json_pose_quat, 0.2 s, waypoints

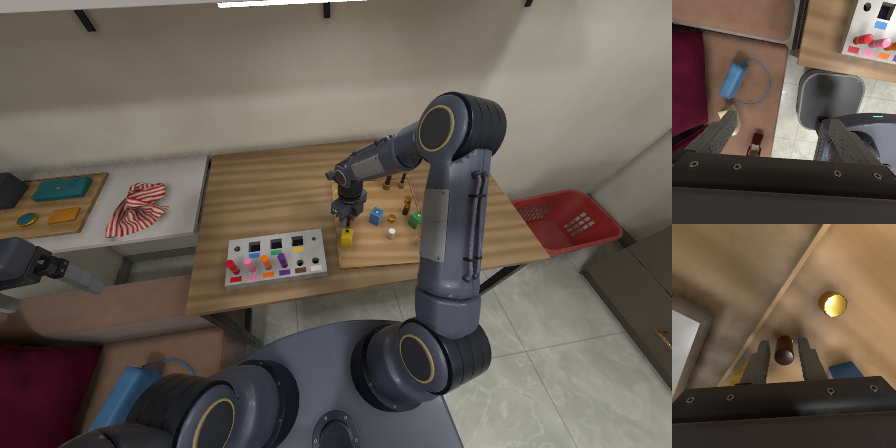R 490 -167 32, 0 0 -100, 52 -86 0, 33. L 271 384 322, 0 0 -100, 0 -100 0, 110. Camera 41 -16 705, 55 -14 -83, -24 -97 0
{"right": {"position": [0.490, -0.167, 0.032], "rotation": [0.001, -0.964, -0.268, -0.001], "gripper": 0.033}, "left": {"position": [0.271, 0.384, 0.322], "rotation": [0.000, -1.000, 0.000, 0.001], "gripper": 0.110}}

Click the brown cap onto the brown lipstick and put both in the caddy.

{"right": {"position": [0.491, -0.168, 0.029], "gripper": 0.000}, "left": {"rotation": [0.000, -1.000, 0.000, 0.000]}}
